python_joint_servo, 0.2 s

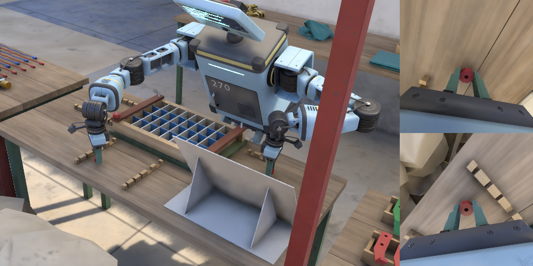R joints 112 16 -91 38 -91 84 55, 688 -223 8, 0 0 -100, -53 -85 0, 29. L joints 99 80 -85 138 78 -83 -20, 335 330 8, 0 0 -100, 98 19 0, 29. Torso joints 392. Base. Camera 1617 846 960, -72 -47 -51, -58 82 5
right.servo_j([1.961, 0.271, -1.593, 0.660, -1.591, 1.463, 0.955])
right.gripper.move(0.029)
left.servo_j([1.732, 1.394, -1.478, 2.404, 1.363, -1.457, -0.357])
left.gripper.move(0.029)
torso.move(0.392)
base.move(0.000, 0.000, 0.000)

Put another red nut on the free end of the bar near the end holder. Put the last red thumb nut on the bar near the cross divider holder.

right.servo_j([1.994, 0.280, -1.586, 0.681, -1.584, 1.498, 0.965])
right.gripper.move(0.000)
left.servo_j([1.770, 1.403, -1.436, 2.418, 1.429, -1.505, -0.360])
left.gripper.move(0.000)
